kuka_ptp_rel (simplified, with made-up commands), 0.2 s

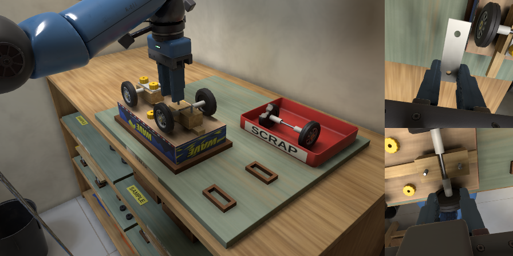R joints -17 12 95 0 -106 15, 490 -92 979, 1 0 -100, 4 -100 0, 32. L joints -7 34 63 0 -97 99, 630 148 996, 0 0 -100, -100 -4 0, 25. Torso joints 831. Base. Camera 190 -615 1248, 48 71 -52, 82 -57 -3

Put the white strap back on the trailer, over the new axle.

R: PTP_REL {A1 4.36, A2 0.94, A3 1.44, A4 0.20, A5 -2.80, A6 -4.29}
R: GRIP(48.8)
L: PTP_REL {A1 -4.48, A2 -2.35, A3 3.76, A4 0.02, A5 -1.44, A6 4.48}
L: GRIP(0.0)
